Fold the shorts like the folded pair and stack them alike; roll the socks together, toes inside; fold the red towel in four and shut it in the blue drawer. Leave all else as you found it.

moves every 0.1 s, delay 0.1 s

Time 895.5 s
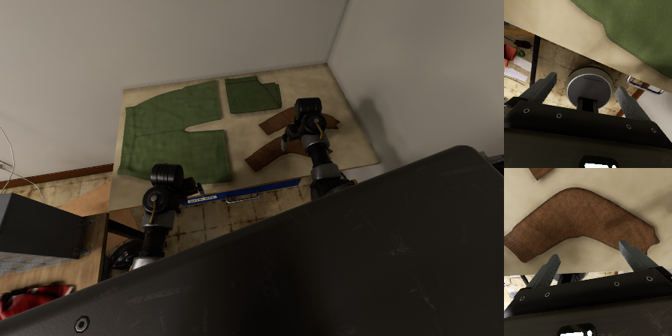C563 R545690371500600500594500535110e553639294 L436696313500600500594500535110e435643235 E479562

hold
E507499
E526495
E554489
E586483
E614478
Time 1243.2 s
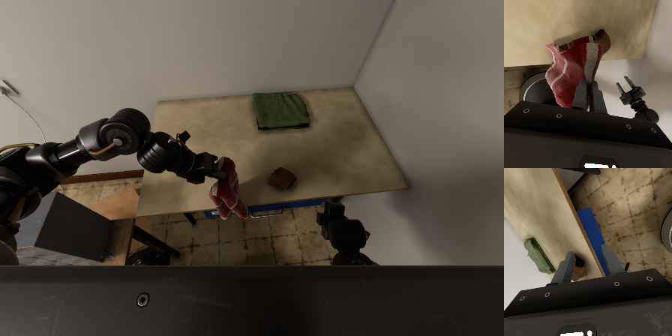C559 R563683312508582557488558419050e606636228 L475645328554582518584447488008e379596300 E500558

hold
hold
hold
hold
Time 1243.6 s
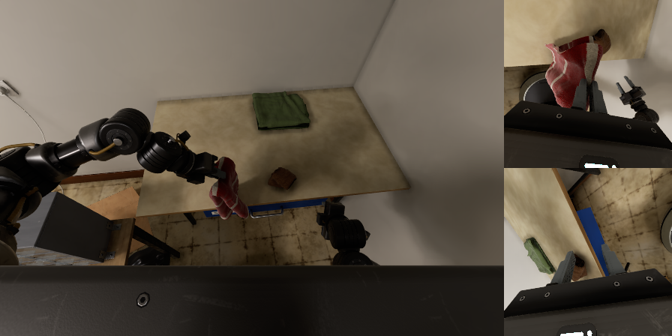C559 R563683312508582557488558419050e606636228 L475645328554582518584447488008e379596300 E500558

hold
hold
hold
hold
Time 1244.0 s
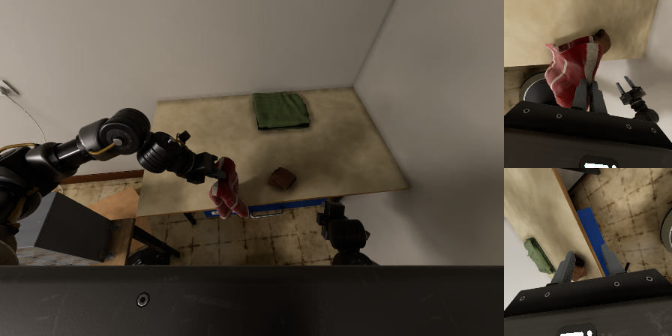C559 R563683312508582557488558419050e606636228 L475645328554582518584447488008e379596300 E500558

hold
hold
hold
hold
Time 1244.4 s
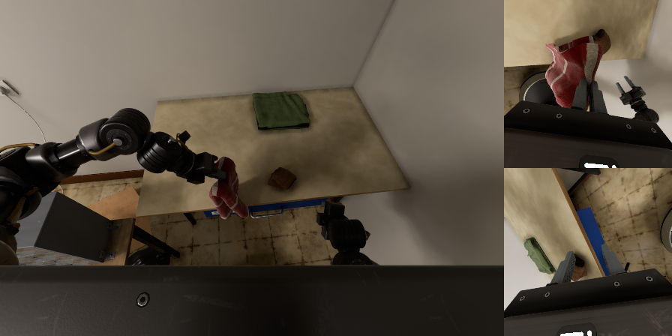C559 R563683312508582557488558419050e606636228 L475645328554582518584447488008e379596300 E500558

hold
hold
hold
hold
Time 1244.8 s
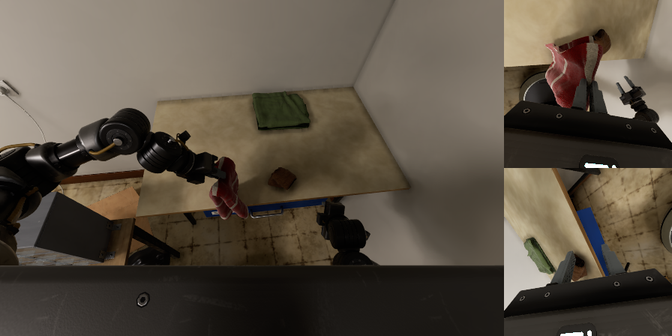C559 R563683312508582557488558419050e606636228 L475645328554582518584447488008e379596300 E500558

hold
hold
hold
hold
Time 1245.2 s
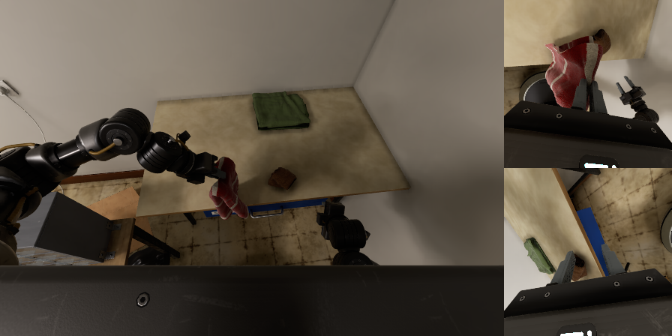C559 R563683312508582557488558419050e606636228 L475645328554582518584447488008e379596300 E500558

hold
hold
hold
hold
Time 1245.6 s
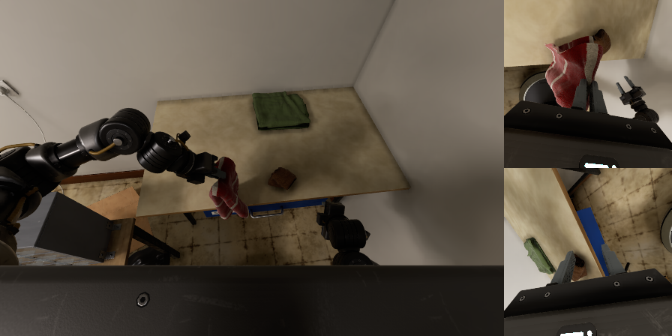C559 R563683312508582557488558419050e606636228 L475645328554582518584447488008e379596300 E500558

hold
hold
R491507498501497500497
R481514496502494500500
R476518495503493500500
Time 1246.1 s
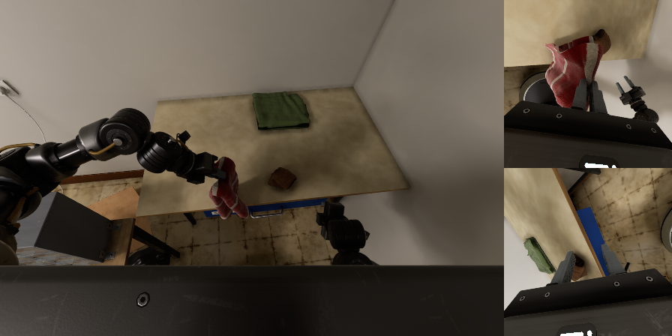C559 R562684312508581558490558419050e606636228 L475645328554582518584447488008e379596300 E500558

R474519496503492500493
R472521497503491500500
R470523498503490501500e492504503
R468525499504491501500e488505504
